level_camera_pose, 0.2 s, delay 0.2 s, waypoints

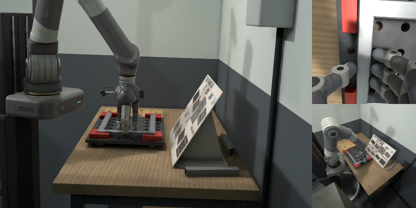R -99 428 1568, 0 100 1, 2 -1 100, 25, tips 0 -26 175, 30 23 178, 0 23 178, -30 23 178. Base. Camera 483, 1 21 98, 100 -4 0
R475607642500600501502499600025t500500500i500500500m500500500r500500500 B500500500

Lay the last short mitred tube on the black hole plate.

R477594650500600502502498600053t500483500i500517500m500518499r500518499
